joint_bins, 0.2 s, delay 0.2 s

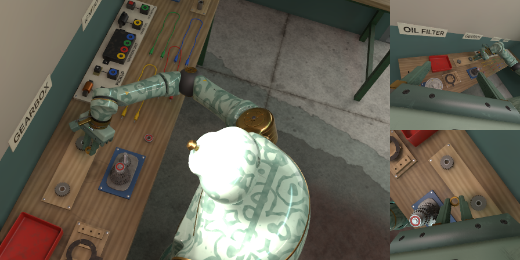R joints 70 32 -66 95 -135 96 -46, 518 -92 110, 11 34 -93, 96 -28 1, 21. L joints -25 55 85 142 -94 96 -17, 295 353 372, 73 -49 -47, -44 -87 24, 110. Torso joints 354. Base. Camera 94 458 1378, 10 -52 -85, -91 -40 14

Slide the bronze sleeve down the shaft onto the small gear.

123 148 126 156 139 128 108 0 128 128 128 128 128 128 128 255 128 128 128 128
